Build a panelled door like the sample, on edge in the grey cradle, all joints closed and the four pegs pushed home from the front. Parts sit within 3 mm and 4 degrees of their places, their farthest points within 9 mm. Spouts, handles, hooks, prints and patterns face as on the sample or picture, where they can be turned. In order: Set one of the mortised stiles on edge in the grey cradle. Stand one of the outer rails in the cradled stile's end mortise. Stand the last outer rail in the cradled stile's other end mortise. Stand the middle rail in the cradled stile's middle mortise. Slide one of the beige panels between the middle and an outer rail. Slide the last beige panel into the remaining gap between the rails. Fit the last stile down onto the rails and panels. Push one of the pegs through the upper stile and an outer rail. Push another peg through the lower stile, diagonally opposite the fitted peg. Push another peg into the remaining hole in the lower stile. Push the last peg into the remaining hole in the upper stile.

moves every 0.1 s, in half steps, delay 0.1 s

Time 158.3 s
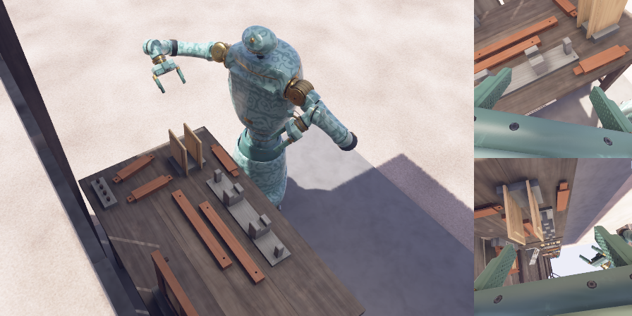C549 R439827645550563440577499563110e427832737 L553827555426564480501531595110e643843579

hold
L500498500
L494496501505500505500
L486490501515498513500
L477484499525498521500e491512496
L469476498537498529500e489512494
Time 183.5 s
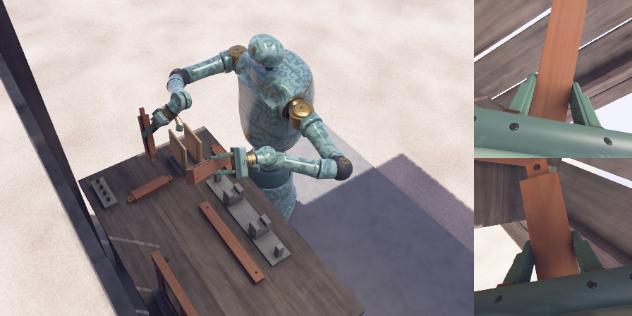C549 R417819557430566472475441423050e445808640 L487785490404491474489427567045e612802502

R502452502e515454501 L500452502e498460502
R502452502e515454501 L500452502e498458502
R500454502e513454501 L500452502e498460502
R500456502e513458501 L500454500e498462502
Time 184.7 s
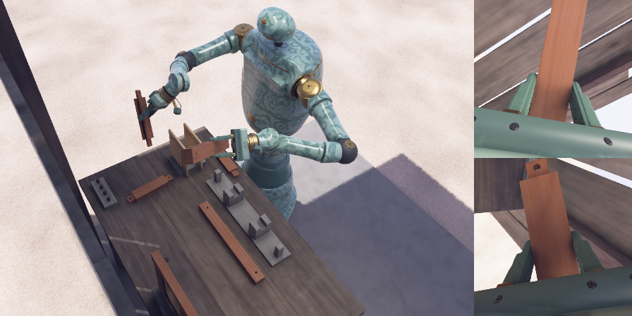C549 R417797557430566473475442423050e453785640 L487763490404491475489427567045e611780504

hold
hold
L509510504503494503500
L515532505505490505500
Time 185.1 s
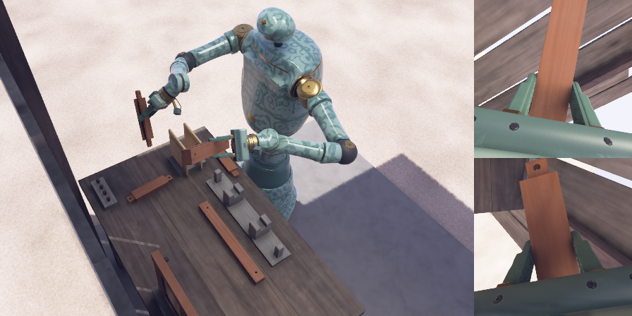C549 R417797557430566473475442423050e453785640 L487763489404491474489427567045e611780504

L524562507512484508500
L535584509515478511500
L544596515517476515500
L547600519519478514500
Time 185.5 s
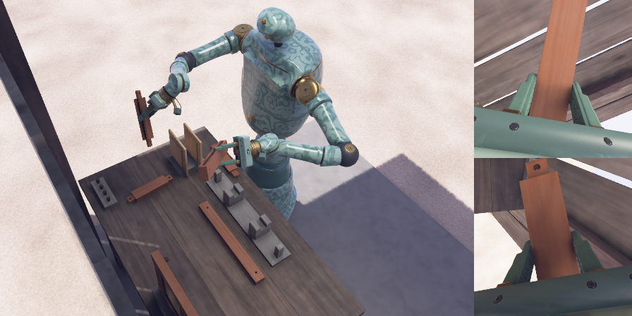C549 R417797557430566473475442423050e453785640 L493777491409488460485420558045e614785505

L549602520521478514500
L549604520521478514500
L550604522519478514500
L550606522521480512500
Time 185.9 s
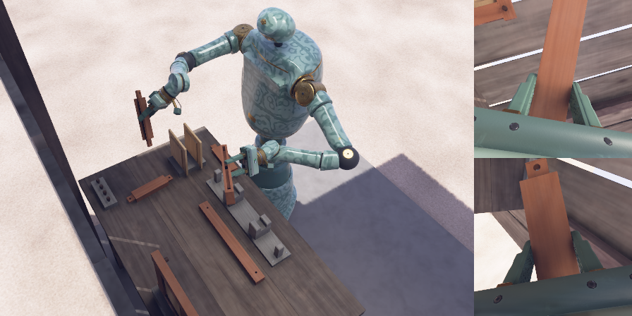C549 R417797557430566473475442423050e453785640 L503799494419486444486410542045e617793508

L548608523521480512500e501560522
L548608523521478512500e498566529
L546612525521476514500e498576537
L544612525521476514500
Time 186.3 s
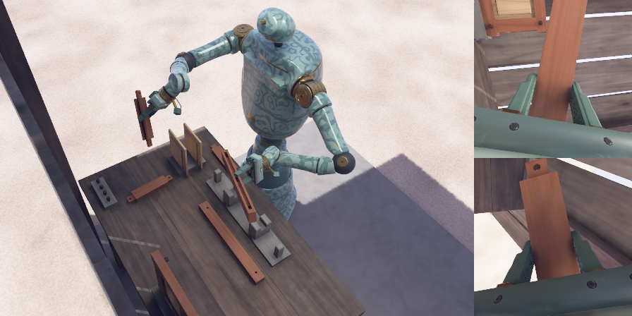C549 R417797557430566473475442423050e453785640 L513821498430489429489404525045e618806513

L538614527521476512500
L534614527521476512500
L530612526521474512500
L524602526519476512500
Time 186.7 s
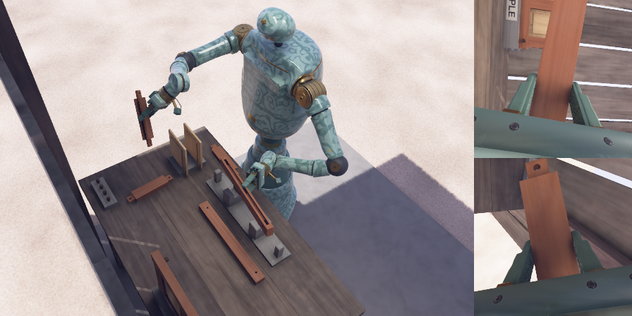C549 R417797557430566473475442423050e453785640 L522847504447496415496400507045e617828528

L517580521514480509500e483552553
L509554514509486506500
L503524505
L502506502502498500500
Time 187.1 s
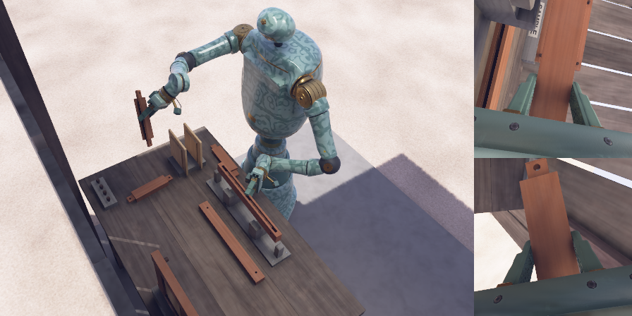C549 R417797557430566473475442423050e453785640 L524860507457501410501400498045e614836537

hold
hold
L499508504
L499520506498498500500
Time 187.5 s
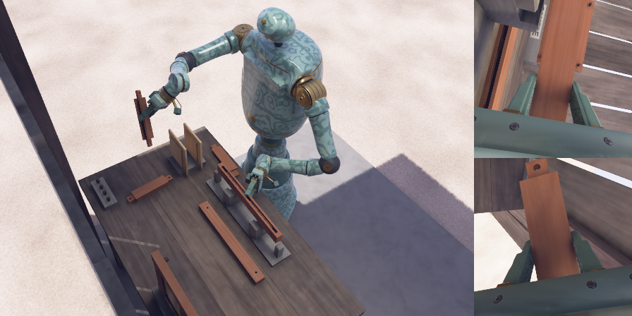C549 R417797557430566473475442423050e453785640 L524861507457502410501400498045e614836537

L501528504
L500530502
L500528500
L500526500
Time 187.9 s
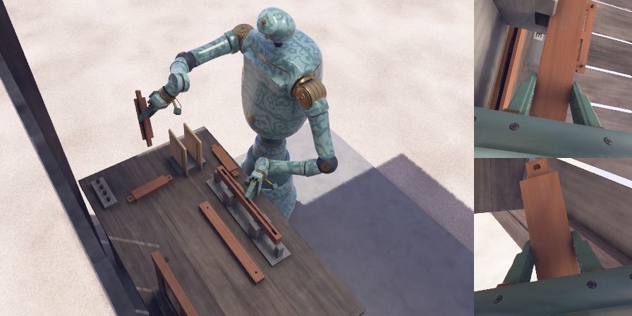C549 R417797557430566473475442423050e453785640 L524866507458501409501400499045e612838539

L500522502
L500516502
hold
hold
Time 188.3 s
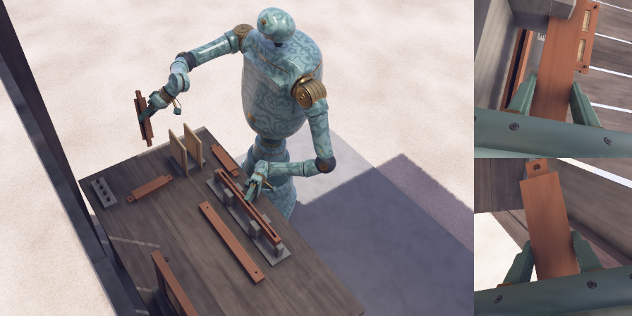C549 R417797557430566473475442423050e453785640 L524871507458501409501400499045e611839541

hold
L500500502500500500513
hold
hold
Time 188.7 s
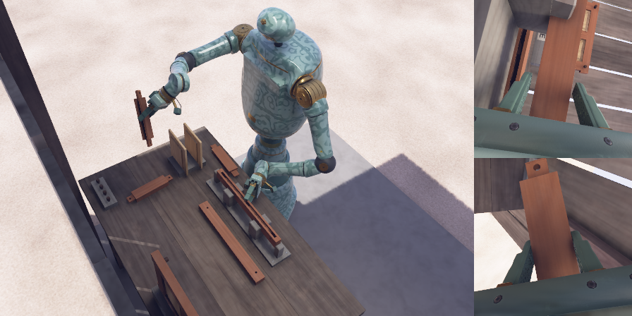C549 R417797557430566473475442423050e453785640 L524871507458501409501400499058e611839541

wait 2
L502500502
L507500513
L512498528
L520498547
L526496556500500498500e519504521
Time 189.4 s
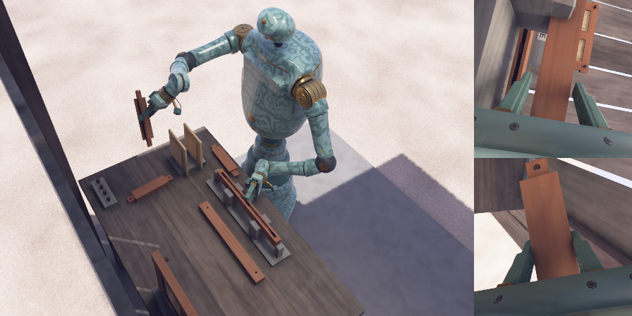C549 R417797557430566473475442423050e453785640 L525871510458501409501400499058e612840542

L527486548499502494500e522496508
L521470530502504489500
L513450505504508481500
L507434486506510472508
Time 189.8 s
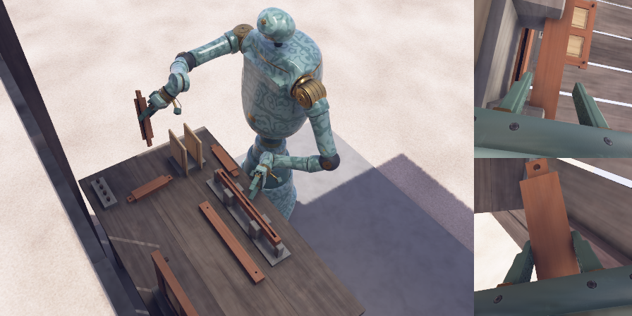C549 R417797557430566473475442423050e453785640 L531867519456505410495400497058e618837542

L501430475507514466500
L494436473507516464500
L488446474509516463500
L484458475509516465500e498444441
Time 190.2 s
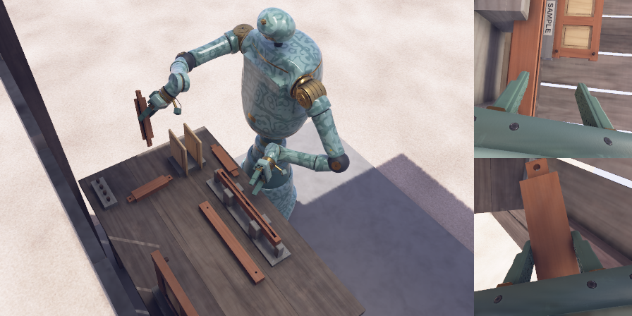C549 R417796557430566473475442423050e453785640 L530853514450520416470405495066e622826530

L480468476509518465500
L477476476509518465500
L473484477511520465500
L470492476511520467500
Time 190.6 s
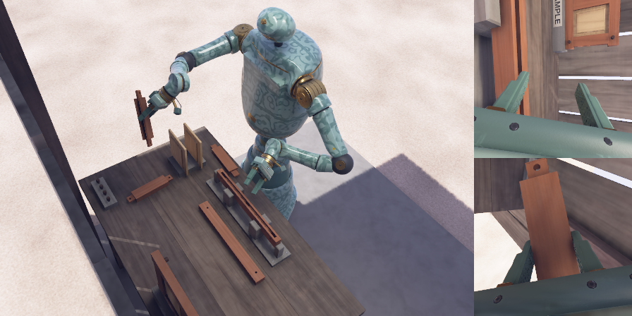C549 R417796557430566473475442423050e453785640 L526848510447536424449414494066e621818522

L470500476511520467500
L468504476511518467500
L464510477513520466500
L462516475513522466500
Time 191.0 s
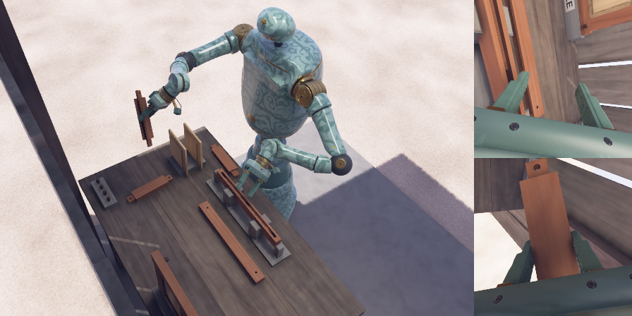C549 R417797557430566473475442423050e453785640 L520847505448554435429429498066e616811515

L462520475513522466500
L462524477513522466500
L462528477514522468500
L462532475514522468500
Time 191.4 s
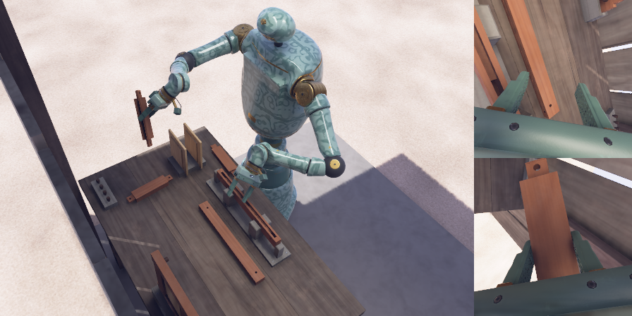C549 R417797557430566473475442423050e453785640 L511852499455574450413451506066e605810511

L462536475514522468500
L462538475512522469500
L462540473512524469500
L464542473512524469500
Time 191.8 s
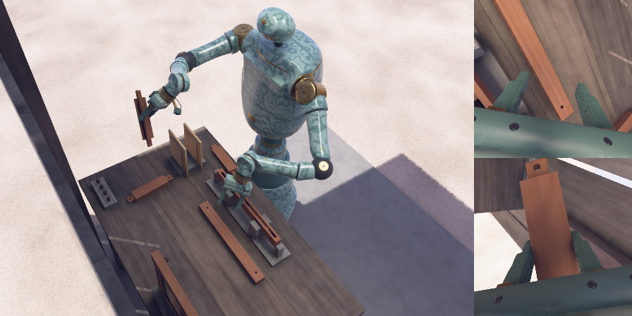C549 R417797557430566473475442423050e453785640 L503859495465585462406468516066e595812510

L467546470514524468500
L471548467514524470500
L476546464513522473500
L482542465511522475500
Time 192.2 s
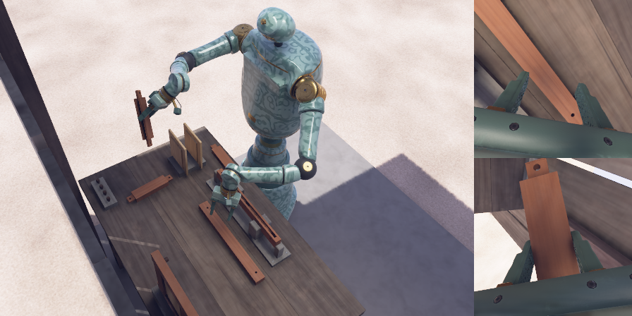C549 R417797557430566473475442423050e453785640 L496869488480595475405488530066e579814511

L492532471508516480500
L498522480503510487500
L500510490501506496500
L502502498
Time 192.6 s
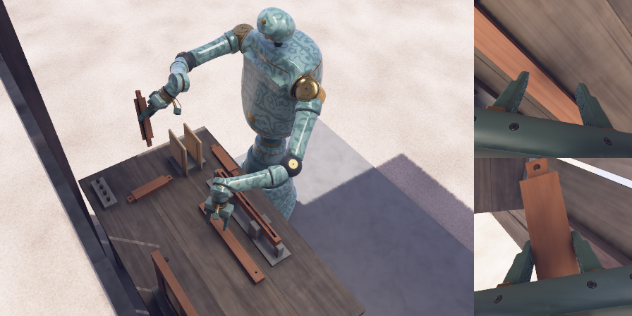C549 R417797557430566473475442423050e453785640 L493877482491598483409499541066e566813514

hold
hold
B500500499
B501498492
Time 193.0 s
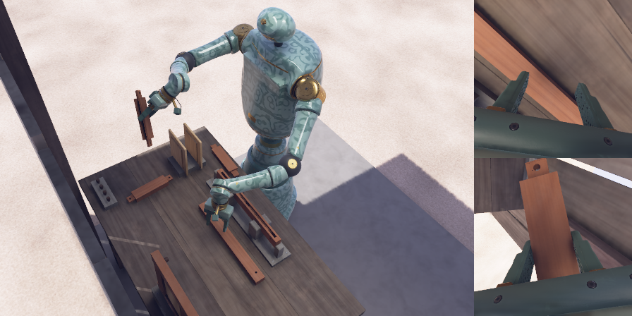C549 R417797557430566473475442423050e453785640 L493877482491598483409499542066e566813514

B502496479
B503493463
B504490449
B506488438
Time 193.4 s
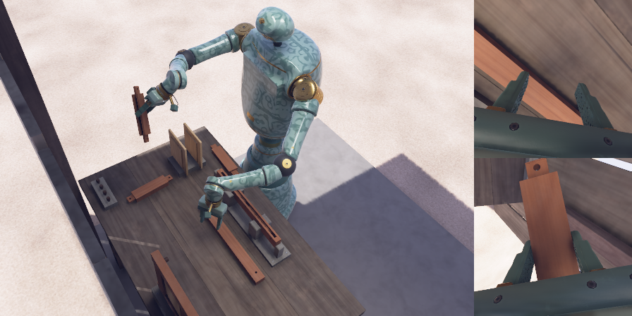C549 R412796566428566477471442424050e452785647 L483877486490598484412499547066e558813515

B506486429
B506485426
B506485425
B506486429
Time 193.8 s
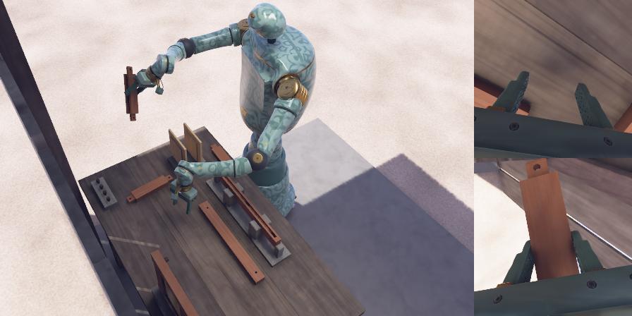C549 R396797600426566491457442431050e452785672 L451877508487598486423499564066e529813522

B506488435
B505490447
B504492459
L502498498500500500500 B502495474
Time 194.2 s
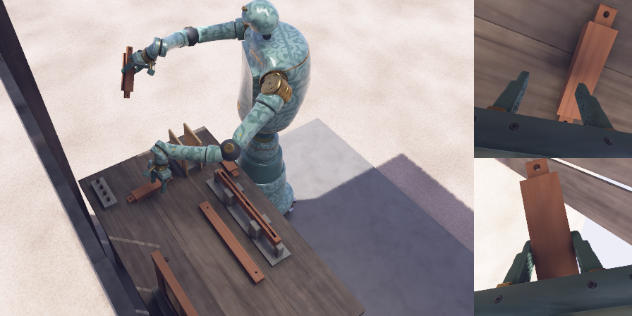C549 R387797635425566505445442441050e456785695 L424877535485598488436499577066e504813533

L502498500 B501498489
hold
hold
hold
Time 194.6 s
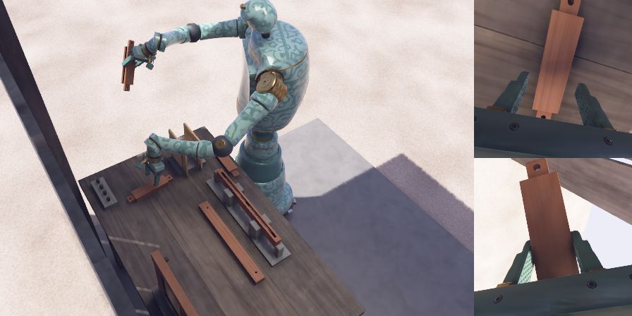C549 R387797644425566509442442443050e458785701 L419877542485598489440500580066e498813537

hold
hold
hold
L500500500
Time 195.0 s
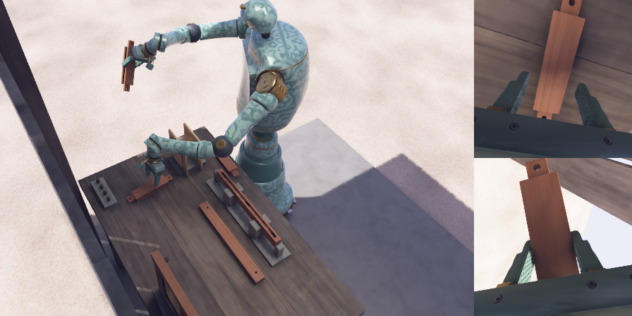C549 R387797644425566509442442443050e458785701 L419877542484598489440499580066e498813537

L498508498
L492520500
L487538499
L485552497
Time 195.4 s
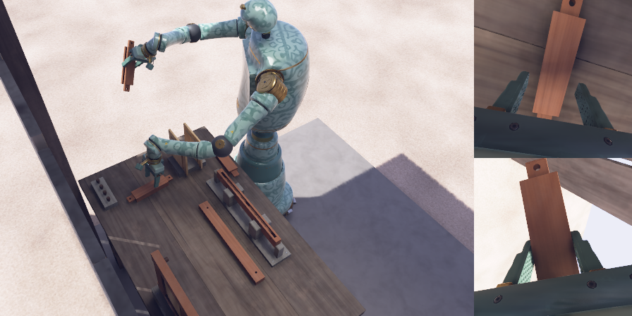C549 R387796644425566509442442443050e458785701 L418879542485598489440499580066e497813538

L489554494
L491546494
L495530495
L498514498
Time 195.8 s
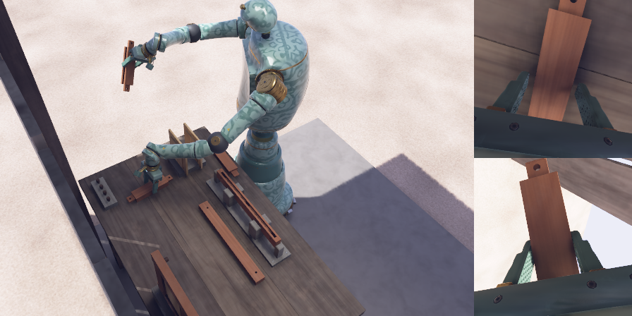C549 R387797644425566509442442443050e458785701 L415890541485598489440499580066e493815546

L500504500
hold
hold
L500500500500500500460
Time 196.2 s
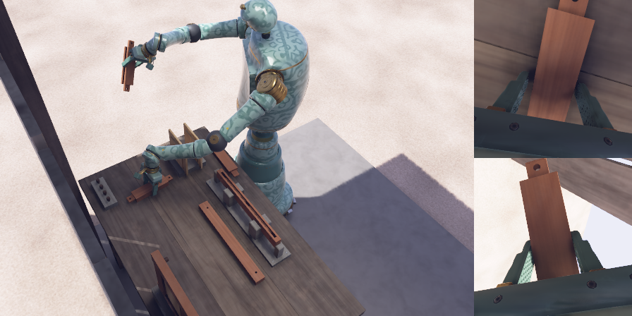C549 R387797644425566509442442443050e458785701 L415892541484598489440499580066e492816547

L500500500500500500460
L500498500500500500460
L502498500500500500490
L502498500500500500490
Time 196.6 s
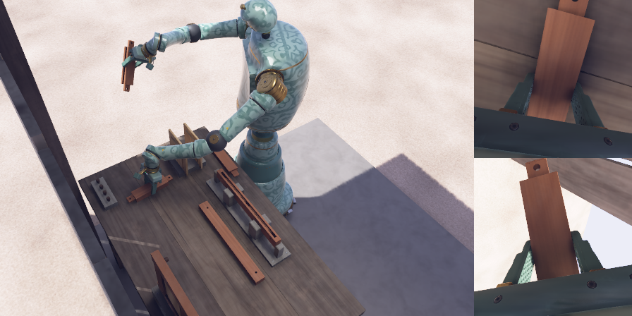C549 R387797644425566509442442443050e458785701 L414892541485598489440499580049e492815548

L502498502500500500490
hold
hold
L500498500
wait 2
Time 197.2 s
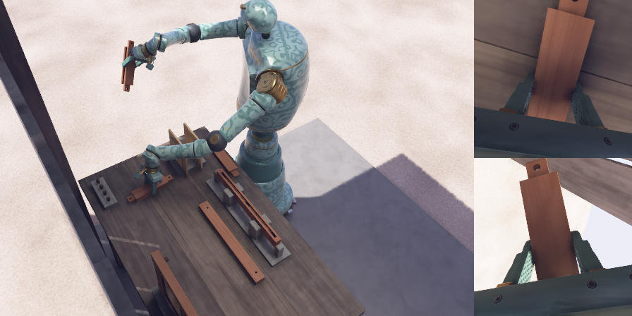C549 R387797644425566509442442443050e458785701 L415892541485598489440499580049e492816547

hold
L502490500
L502480500
L500466500
L500454502500500502500
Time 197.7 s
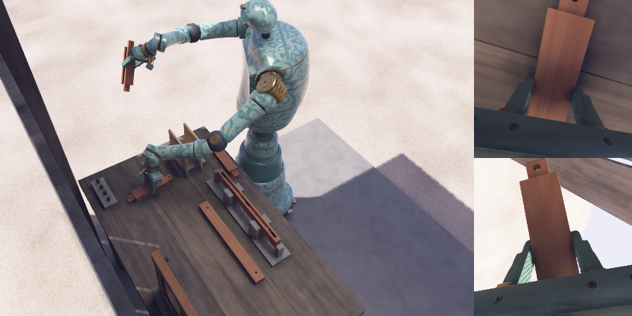C549 R387797644425566509442442443050e458785701 L415891541485598489440500580049e493815546

L500450500499500506500
L502452498498502511500
L499454496496506519500
L501452496493508526500
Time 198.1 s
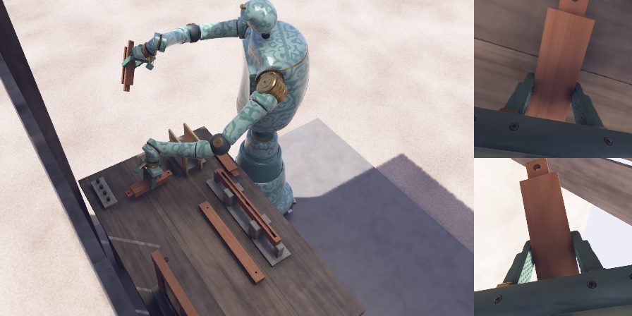C549 R387797644425566509442442443050e458785701 L414881541480597488440498580049e496814540

L501450496491510533500
L503446495491510537500
L503446495492512539500
L503448495492512539500
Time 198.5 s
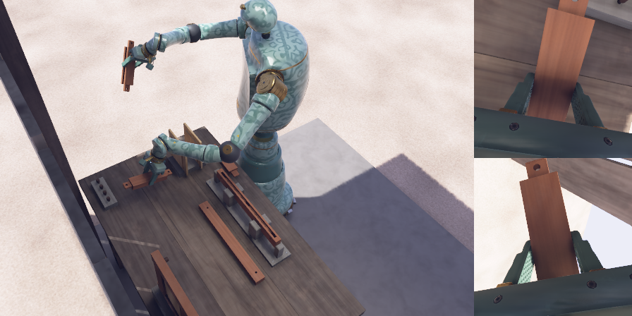C549 R387797644425566509442442443050e458785701 L415870539455588485448488585049e510814527

L505450497492512539500
L505450497490514539500
L508452498490514537500
L510454498490514537500
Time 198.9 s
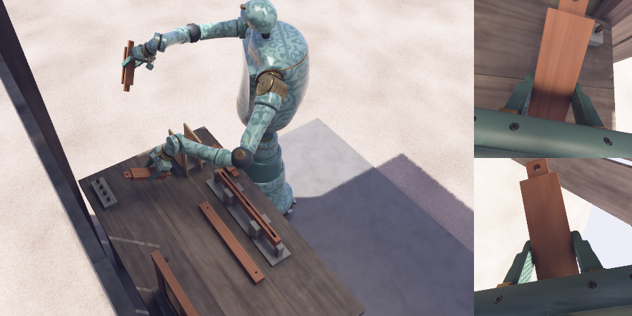C549 R387797644425566509442442443050e458785701 L415861539434574485459481589049e519812521

L514454499490514537500
L515454501488514537500
L517456503486512538500
L520456506486512538500
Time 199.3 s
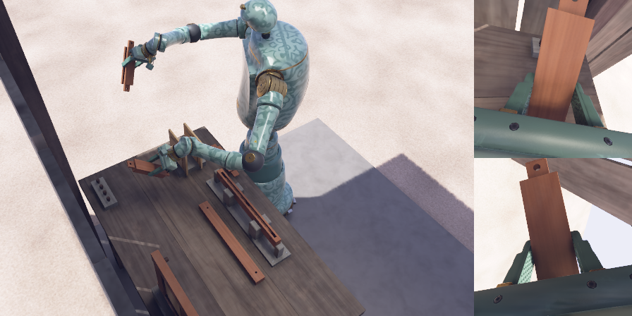C549 R387797644425566509442442443050e458785701 L418850539414550488475479595049e532811516

L524452507485510536500
L526450509483508536500
L529448510482508539500
L529446512482506539500
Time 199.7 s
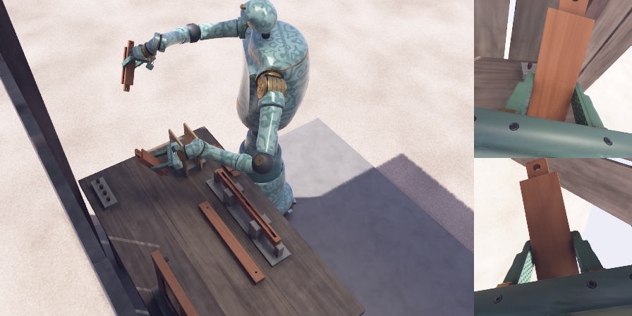C549 R387797644425566509442442443050e458785701 L423842540405528490485483597049e540813515

L532444514481502537500e546538523
L532442516483500536500
L532442518483500536500
L530444516484500532500
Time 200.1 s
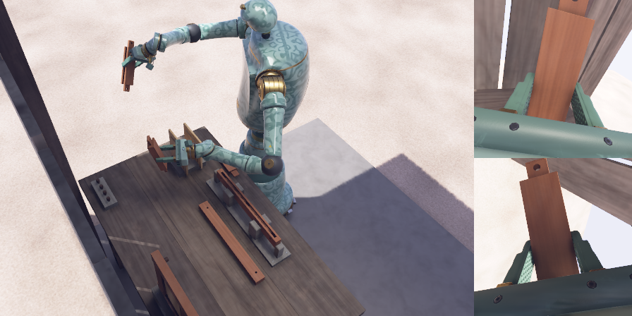C549 R387797644425566509442442443050e458785701 L429830542400501491491492599049e550819519

L523456511489498525500
L514472507493498516500
L507486505
L502494502499500504500
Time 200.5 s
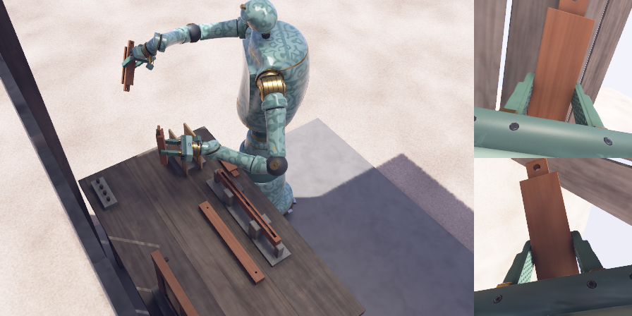C549 R387797644425566509442442443050e458785701 L434822545402483490491499600049e554824523

hold
hold
L502498502
B498503503
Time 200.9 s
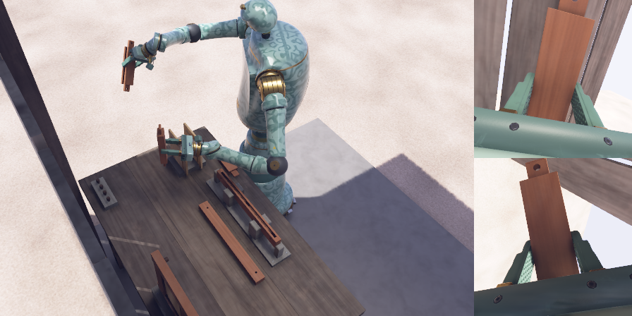C549 R387797644425566509442442443050e458785701 L434821545402481491491499600049e555824523

B495507510
B490513517
B486518524
B482523530
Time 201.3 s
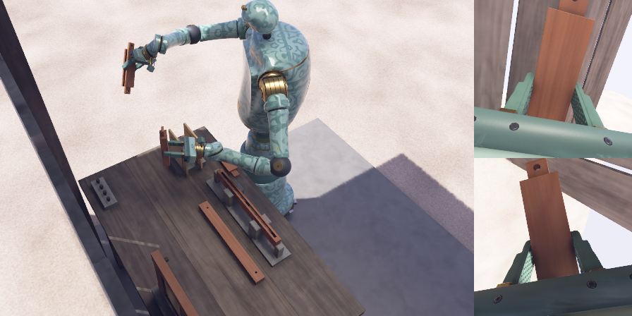C549 R388797638425566507443442442050e458785696 L439821540403481488488499599049e560824521

B479526536
B476530541
B474533545
B472535547
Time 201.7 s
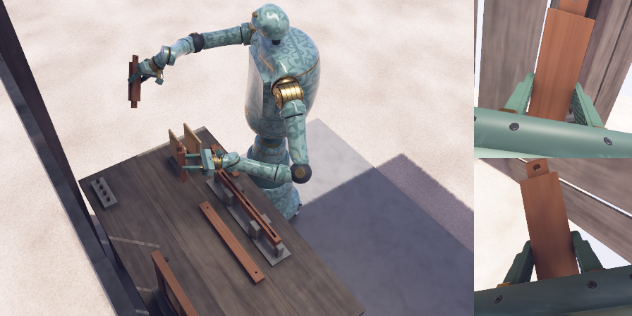C549 R402797608425566498450442436050e466785671 L463821516405481477477499597049e590824510

B471536549
B470536550
B471536549
B472535548
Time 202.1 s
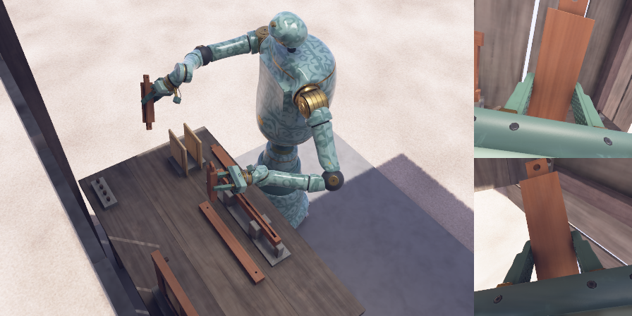C549 R420797578426566489459442430050e473785651 L492821494408481465465499594049e614824505

B474533545
B476530541
B478527537
B482523531
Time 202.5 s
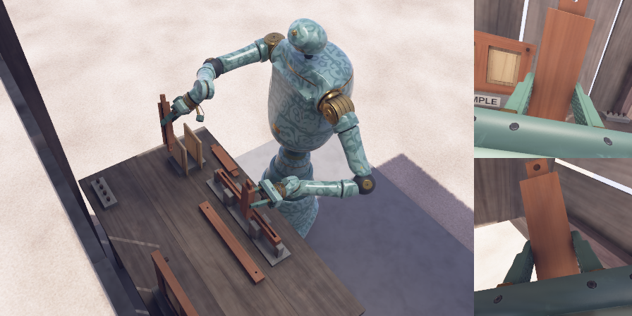C549 R443797548428566479468442425050e486785628 L525821475413481454453499588049e645824502

B486519525
B490514518
B494508511
hold
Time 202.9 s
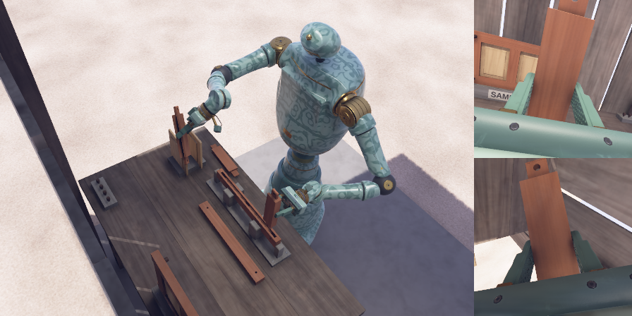C549 R459796532430566474475442423050e496785615 L547821466418481447446499584049e664824502

hold
hold
L500498500
hold
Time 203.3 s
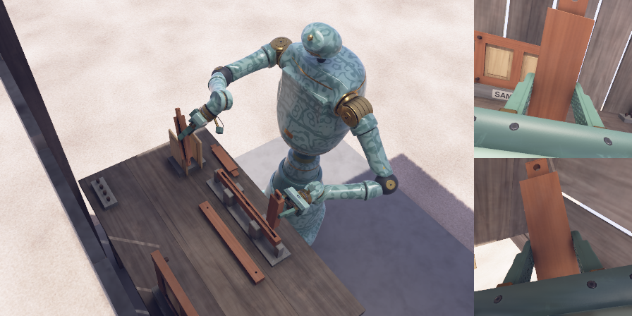C549 R459797532430566473475442423050e496785615 L547821466418481446446499584049e664824502

hold
hold
R504498507504496501500 L507518503
R511500514509490502500 L513540503
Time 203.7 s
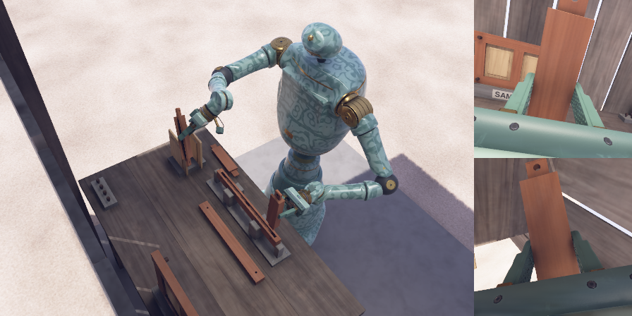C549 R459797532430566473475442423050e496785615 L547821466418481446446499584049e664824502

R518504525513480503500 L515550505
R521510532515472505500 L515544503500498500500
R524520534518468508500 L509528504
R525530531519466510500
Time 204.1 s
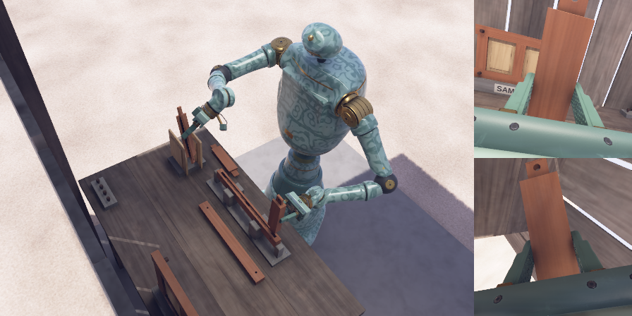C549 R462798536432567470487448416050e493787621 L550830466418481446445499584049e665827506

R526540525517464513500 L500500500
R527548521513464514500
R532556518512466516500
R535560513510466518500
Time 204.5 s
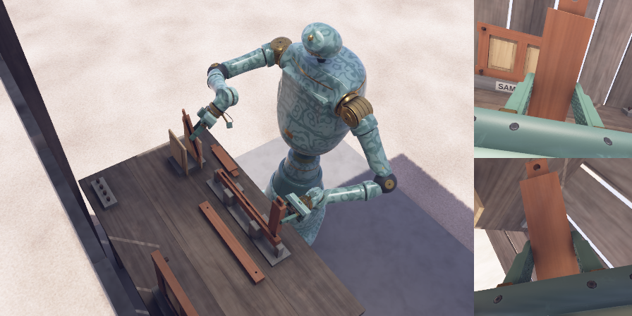C549 R468807542435564459516460410050e490794634 L550832466418481446445499583049e665828507

R544564507510468520500
R554566503513470522500
R566566500516472525500
R575562496520476526500
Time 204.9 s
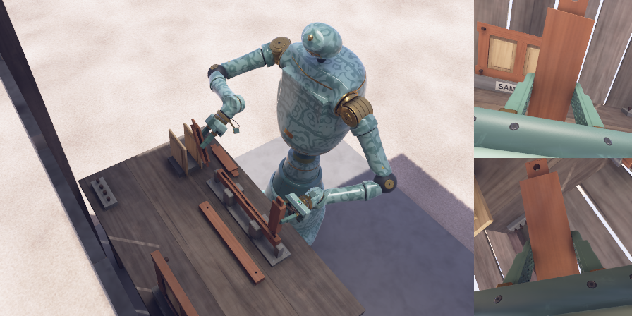C549 R476819543436559451539470413050e491800639 L550832466418481446445499583049e665828507

R587554494522482526500
R588542491522488526500
R572528493517492521500
R548514496511496514500
